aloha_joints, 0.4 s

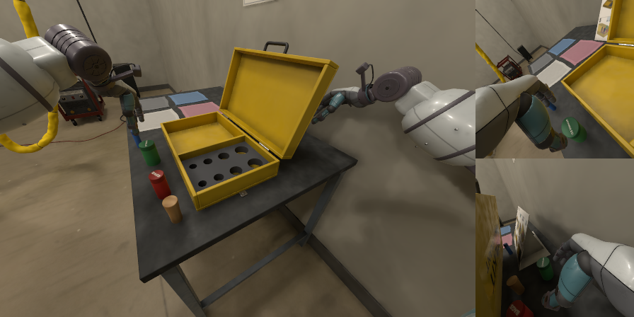R joints 39 72 18 106 71 -62 62, 735 -567 168, 39 53 -75, 80 -60 -1, 82, tips 21 7 153, 30 109 155, 6 109 154. L joints 128 36 -79 91 62 -80 53, 895 104 178, 0 0 -100, -100 4 0, 82, tips 22 -7 153, 30 -109 155, 6 -109 154. Torso joints 278. Base. Head -22 38. Camera 259 -32 439, 73 -29 -62, -37 -93 0
[2.234, 0.630, -1.371, 1.596, 1.084, -1.390, 0.925, 0.69, 0.022, -0.007, 0.153, 0.030, -0.109, 0.155, 0.006, -0.109, 0.154, 0.685, 1.255, 0.310, 1.851, 1.243, -1.080, 1.089, 0.69, 0.021, 0.007, 0.153, 0.030, 0.109, 0.155, 0.006, 0.109, 0.154, 0.278, 0.000, 0.000, 0.000, -0.383, 0.663]

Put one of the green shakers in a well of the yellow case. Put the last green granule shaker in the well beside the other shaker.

[2.227, 0.632, -1.371, 1.596, 1.077, -1.383, 0.926, 0.69, 0.022, -0.007, 0.153, 0.030, -0.109, 0.154, 0.006, -0.109, 0.154, 0.686, 1.247, 0.302, 1.853, 1.221, -1.067, 1.108, 0.69, 0.021, 0.007, 0.153, 0.030, 0.109, 0.155, 0.006, 0.109, 0.155, 0.278, 0.000, 0.000, 0.000, -0.382, 0.663]
